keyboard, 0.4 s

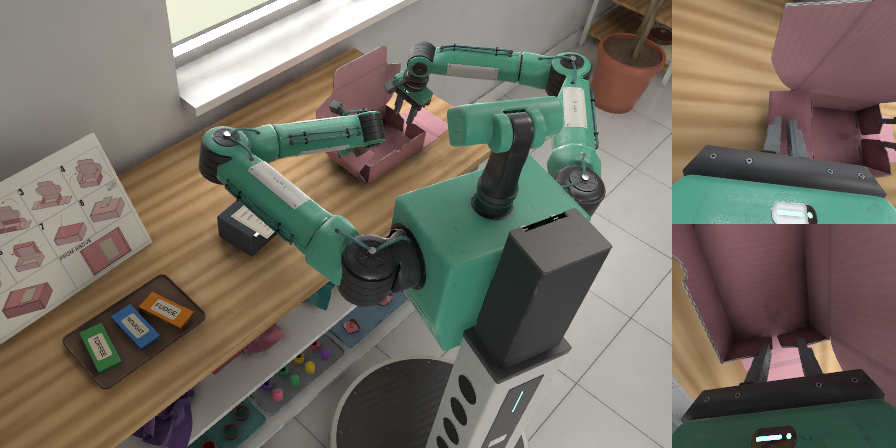R 258 1219 1544, -10 99 12, -70 -15 70, 39. L 81 1196 1374, -25 77 59, 79 -19 58, 10. Base. Camera 1293, 4 74 67, 100 -5 0

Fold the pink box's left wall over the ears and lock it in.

R> z3 L> f1 w1 j1 z60
